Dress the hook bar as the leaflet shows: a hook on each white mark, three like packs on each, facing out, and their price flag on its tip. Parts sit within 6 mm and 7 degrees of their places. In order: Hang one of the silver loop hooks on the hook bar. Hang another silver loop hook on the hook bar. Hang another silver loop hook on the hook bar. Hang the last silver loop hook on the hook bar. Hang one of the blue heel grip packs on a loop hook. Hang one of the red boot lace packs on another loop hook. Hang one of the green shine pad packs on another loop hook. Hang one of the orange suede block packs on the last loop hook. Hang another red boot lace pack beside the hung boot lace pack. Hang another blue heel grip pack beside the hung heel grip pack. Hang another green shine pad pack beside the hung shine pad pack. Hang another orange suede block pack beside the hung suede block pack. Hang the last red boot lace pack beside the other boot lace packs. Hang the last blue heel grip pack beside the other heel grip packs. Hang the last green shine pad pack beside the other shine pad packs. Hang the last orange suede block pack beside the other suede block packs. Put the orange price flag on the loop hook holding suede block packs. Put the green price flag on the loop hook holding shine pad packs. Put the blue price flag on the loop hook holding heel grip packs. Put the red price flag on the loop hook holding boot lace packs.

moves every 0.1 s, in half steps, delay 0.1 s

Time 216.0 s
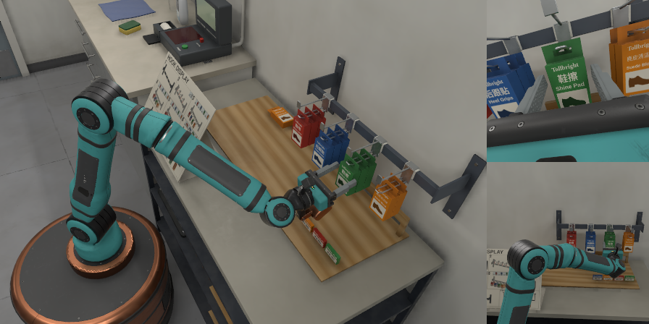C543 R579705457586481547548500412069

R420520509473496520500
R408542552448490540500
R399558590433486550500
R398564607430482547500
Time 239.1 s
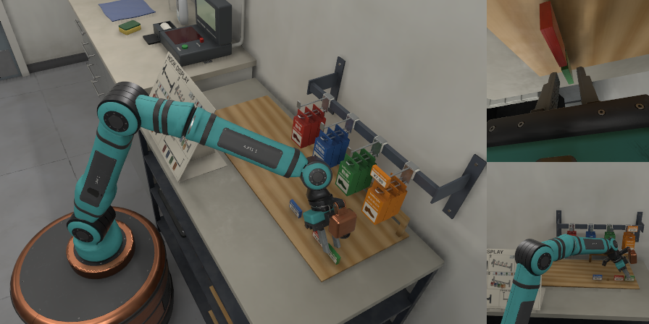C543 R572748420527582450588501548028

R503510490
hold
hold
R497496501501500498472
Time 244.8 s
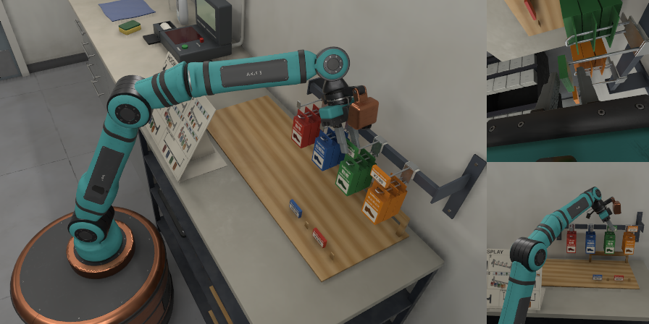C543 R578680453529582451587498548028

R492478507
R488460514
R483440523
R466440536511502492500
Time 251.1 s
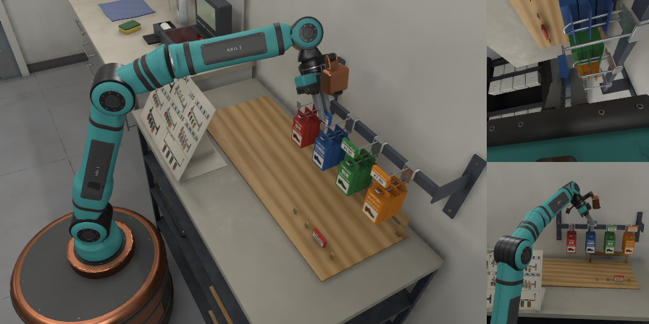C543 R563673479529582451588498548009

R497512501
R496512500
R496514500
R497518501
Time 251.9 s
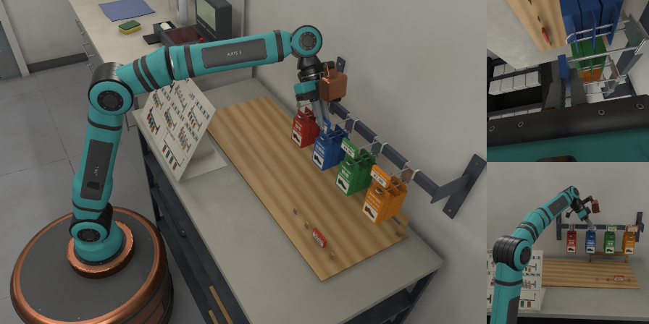C543 R563680479529581450588499548009

hold
hold
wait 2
R496496500500500500519
hold
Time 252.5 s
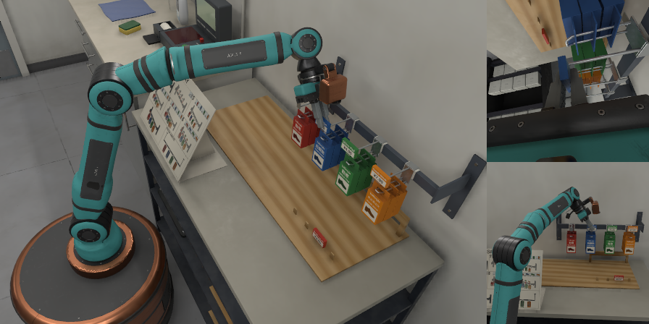C543 R564681479529581450588499548009

hold
hold
R495490504
R493478508
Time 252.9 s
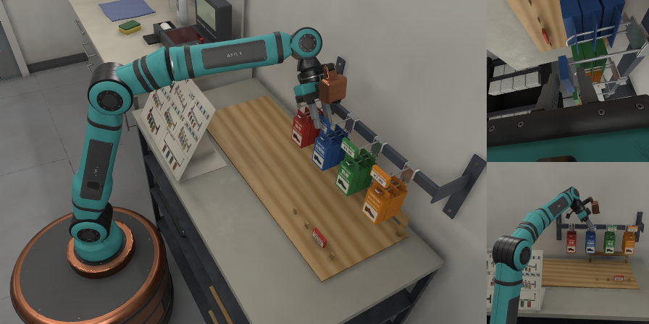C543 R563681479529582450588499548028

R489460517
R483440523
R481432510505506482500
R479438477515518451500
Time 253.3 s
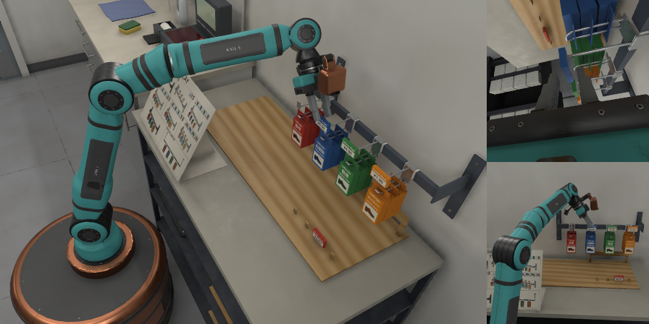C543 R562674482529581450588498548028

R479466434524528426500
R477502399530532419500
R481548391527528431500
R484588397516518453500
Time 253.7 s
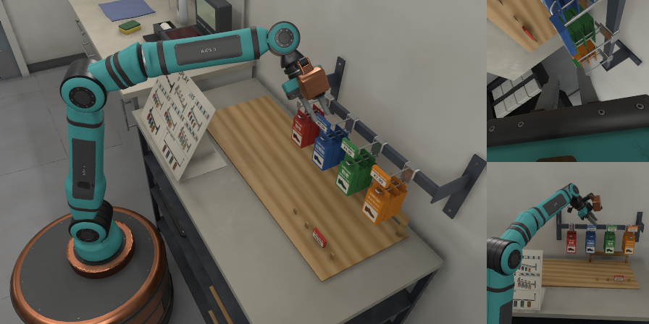C543 R559670471552572454585458531028

R487616413503510478500
R487632427494508500500
R488640436489510517500
R489644438488512528500
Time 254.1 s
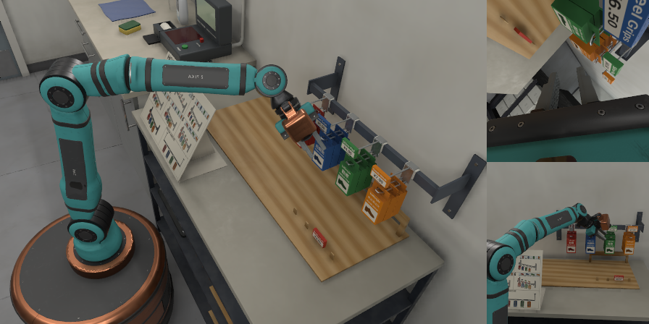C543 R557690456558566452581447524028

R494644442486506535500
R501644444485498540500
R509640449489486543500
R518638451492476545500
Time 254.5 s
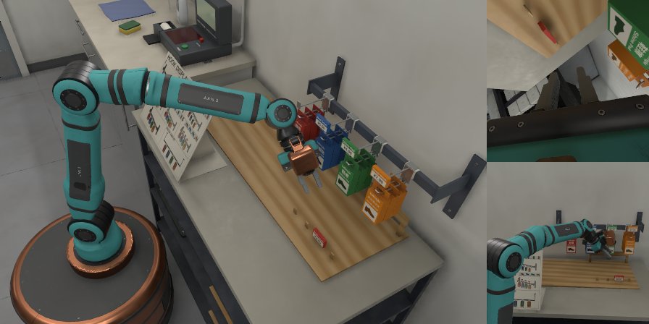C543 R557716446542572445591467526028

R521626456495470544500
R521610463495470540500
R516584474496476533500
R510556482498482523500
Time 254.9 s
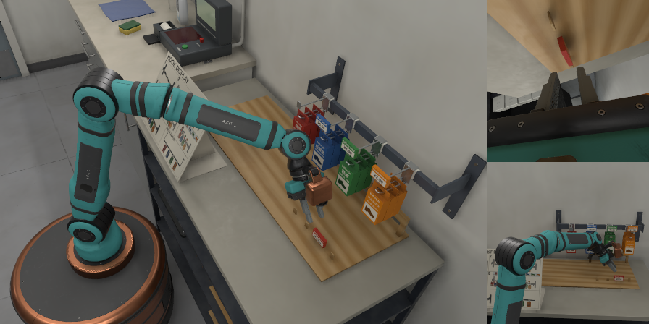C543 R561738438531579448590492542028

R504532491499490515500
hold
R500502500
hold
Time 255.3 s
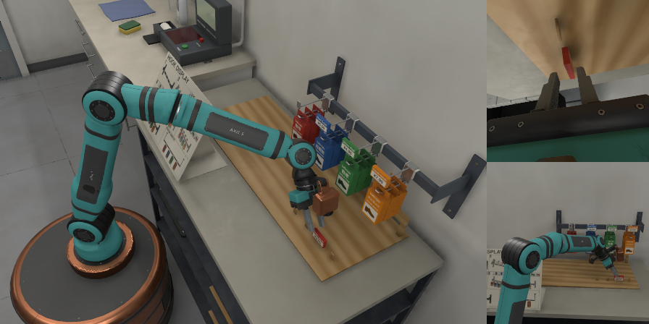C543 R562744436527582449588501548028

hold
R498496499
hold
hold
R498496499
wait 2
R503512490
R510528481501498498500
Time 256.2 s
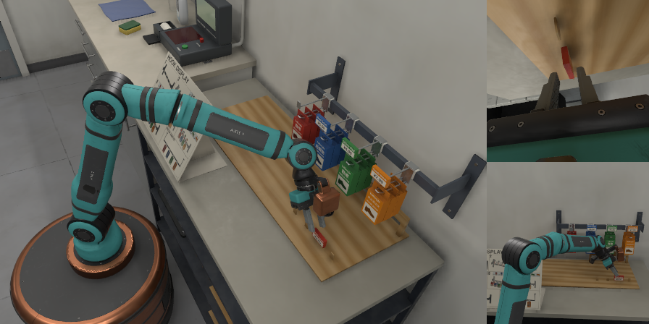C543 R563744436527582449588501548028

R515538476
R512534477
R506520485
R500510491
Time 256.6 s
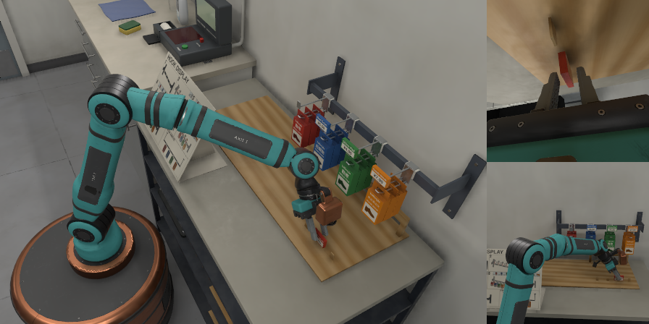C543 R565750432528582450588500548028

R499502497
hold
R498498499500500500472
hold
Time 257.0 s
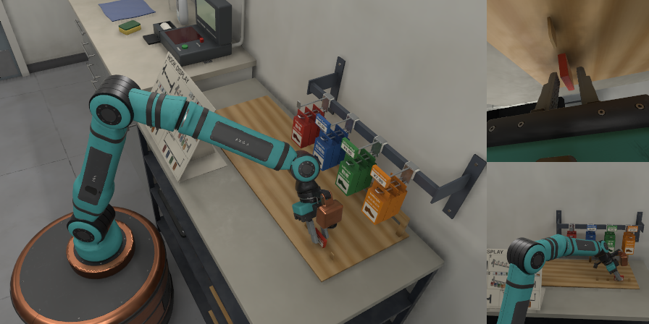C543 R566751432528582450588500548026

hold
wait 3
R497490501
R497482501
R497468501
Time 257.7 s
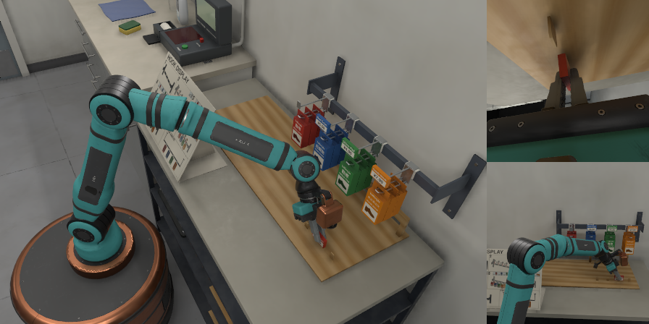C543 R566751432528582450588500548009

R497456501
R498438499
R496424503501500498500
R488406514505498491500
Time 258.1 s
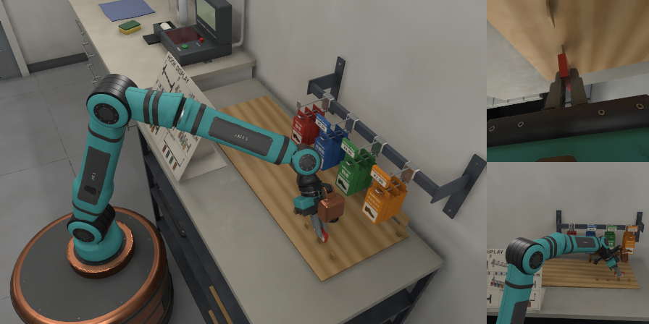C543 R566743432528582450588500548009

R475390532510494485500
R460376556514494483500
R452372576515496486500
R447374592513498489500
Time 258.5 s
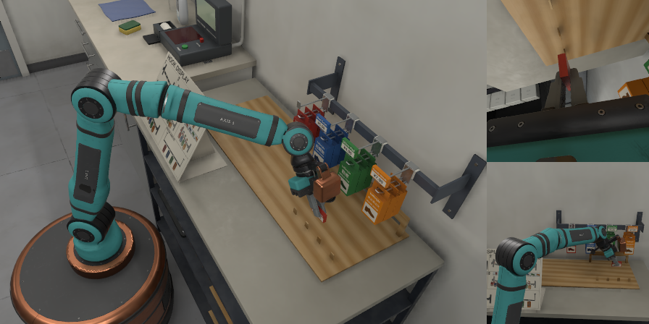C543 R561725438535582455586490550009

R447378599513500494500
R447380606511500497500
R453382609510500499500
R459384615507498500500
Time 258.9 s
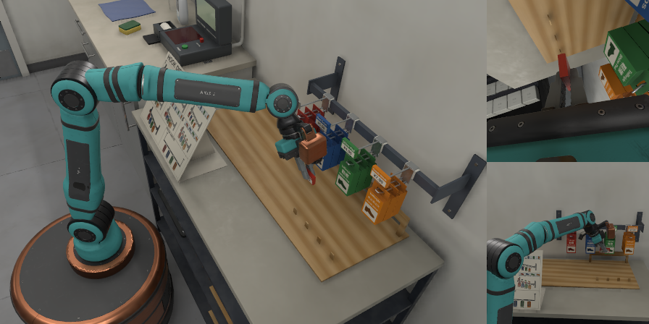C543 R553703456539584461585483550009

R466388619506498501500
R473392623502498504500
R479396627500500504500
R488402632494500506500
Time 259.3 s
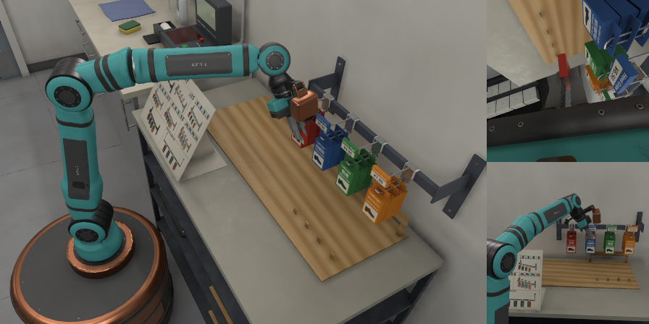C543 R547684476539585464585483550009

R495414631490500506500
R504442623486502508500
R513472605482504510500
R514502571482506510500
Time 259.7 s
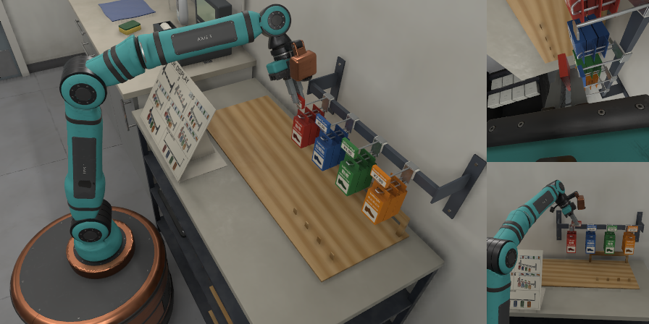C543 R546671498535584458586489550009

R511518537485506510500
R505518512492504507500
hold
R497500501
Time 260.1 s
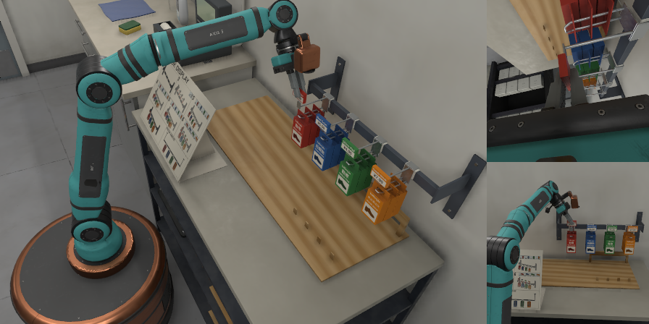C543 R549673505529582451588498548009

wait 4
R497498501
hold
hold
R497502501
R499506502
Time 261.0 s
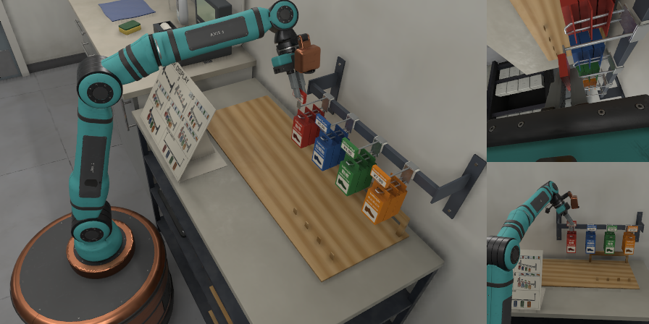C543 R549673505529582451588498548009

R499510502
R497512501
R497516501
R497518501500500500500
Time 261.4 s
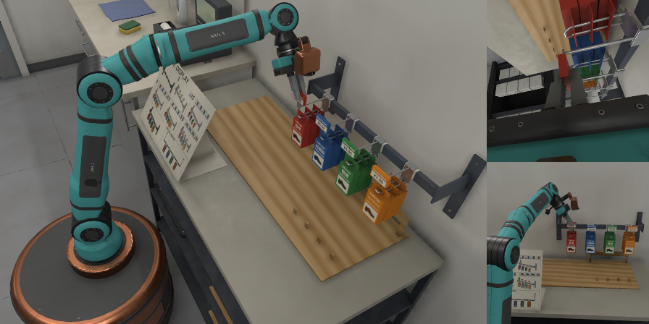C543 R549676506529582451588498548009

R497518501
R497518501
R496512500
R496508500
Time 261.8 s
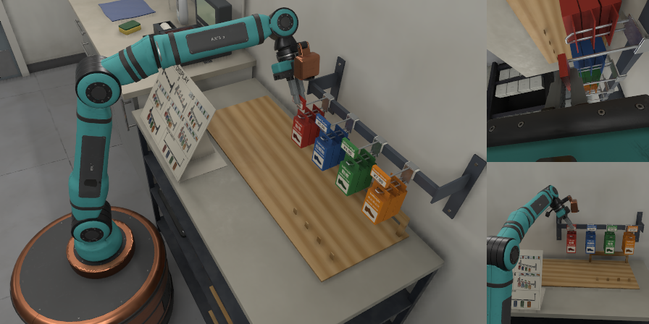C543 R549680506529582451588498548009

hold
hold
R498500499
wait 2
R497500501500500500519
hold
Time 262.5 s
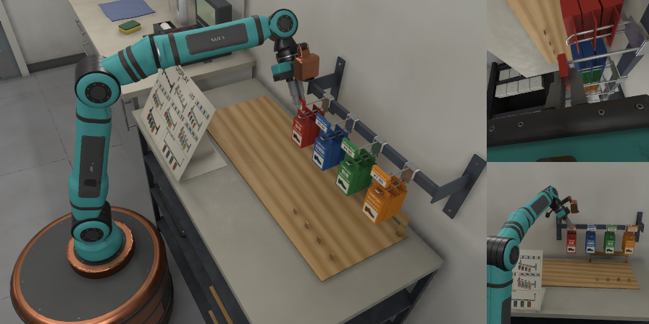C543 R549680506529582451588498548009

hold
hold
R495490502
R492478507
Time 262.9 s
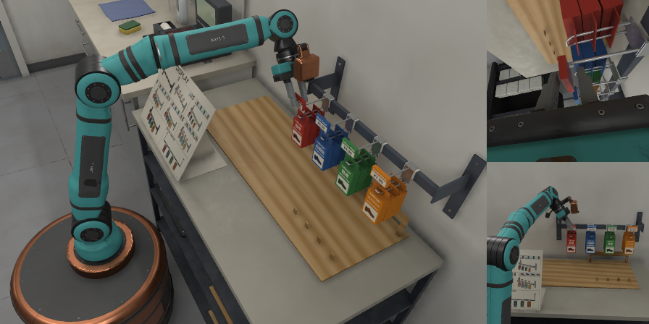C543 R549681506529582450588498548028

R488460514
R485438524
R472426517
R457422499
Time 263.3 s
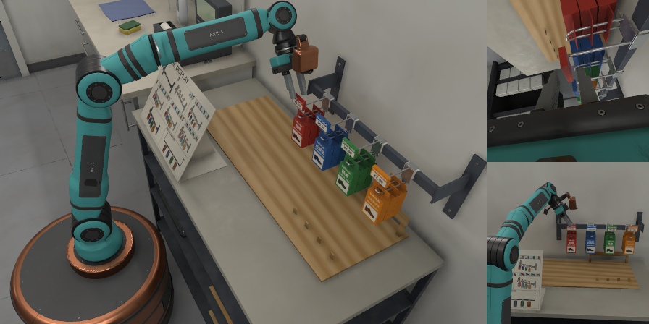C543 R547673508529582451588498548028

R433432472
R410446453
R394466444
R392482443
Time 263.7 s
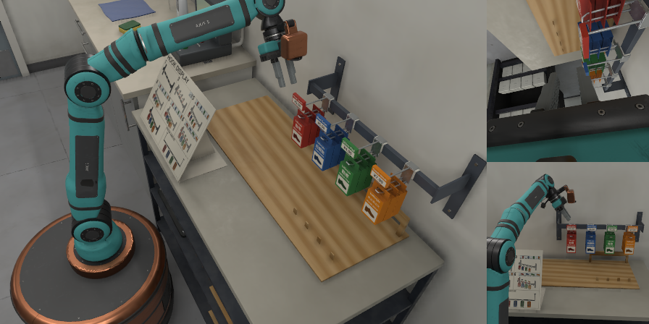C543 R536663504529582451588498548028

R406492451
R429496463
R455498478
hold
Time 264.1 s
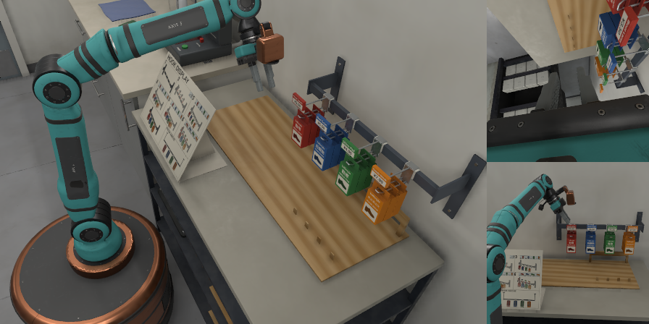C543 R521662495529582451587498548028

R490498497
hold
hold
hold
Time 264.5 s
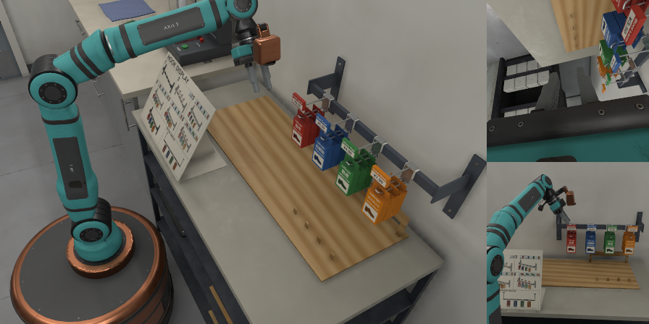C543 R519662495529582451588498548028

hold
hold
hold
hold
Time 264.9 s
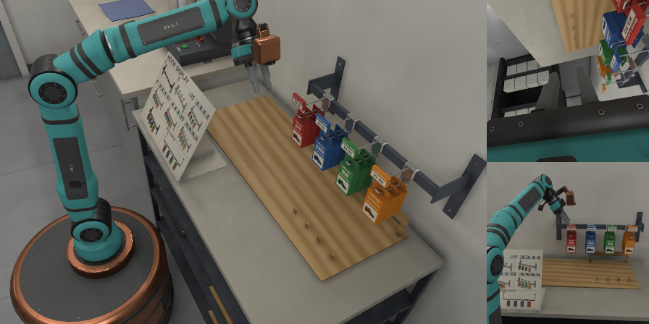C543 R519662495529582451588498548028

done
